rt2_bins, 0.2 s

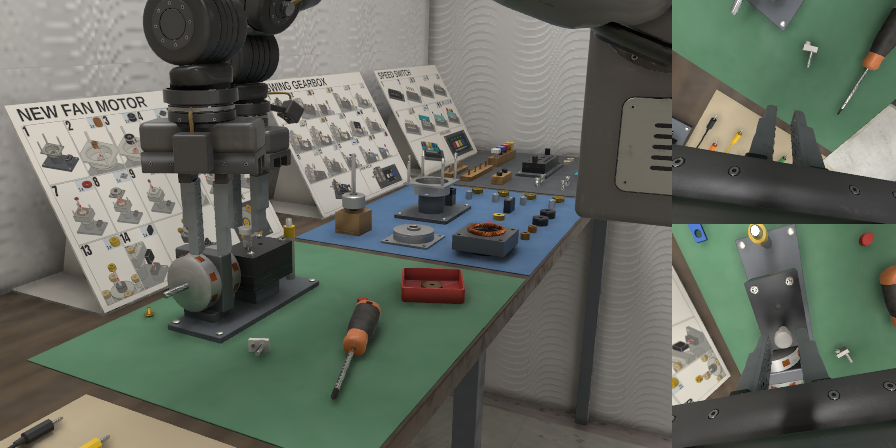R 551 40 118, 0 0 -100, -100 4 0, 27. L 469 220 150, 0 0 -100, -93 -37 1, 17. Base. Camera 57 739 345, 45 -85 -26, -89 -46 -1

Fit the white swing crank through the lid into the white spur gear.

0 124 123 143 142 122 158 201 126 122 116 128 128 128 216 128 128 128
